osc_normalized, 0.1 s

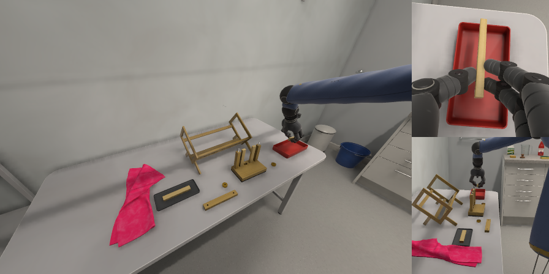R 1035 -318 102, 38 -37 -85, -70 -72 0, 7, tips 0 -16 176, 15 14 178, -15 13 178. Base. Camera 144 20 597, 81 23 -54, 27 -96 0

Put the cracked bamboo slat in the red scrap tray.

[-0.039, 0.008, -0.121, 0.002, 0.002, -0.028, 1.00, 0.000, 0.000, 0.000, 0.000, 0.000, 0.000, 0.000, 0.000, 0.000, 0.000, 0.000, 0.000]
